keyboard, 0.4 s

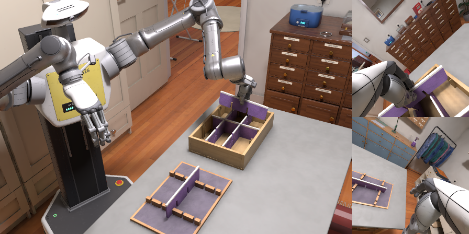R -251 584 832, 0 100 0, 60 0 -80, 104, tips 9 -10 133, 25 112 135, 7 113 135, -11 113 131. L 249 755 1252, -6 99 10, -58 5 -81, 0, tips 17 -42 134, 25 -58 136, 7 -58 135, -11 -57 132. Base. Camera 893, -2 55 83, 100 3 0

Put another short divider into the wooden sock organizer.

L> d1 f17
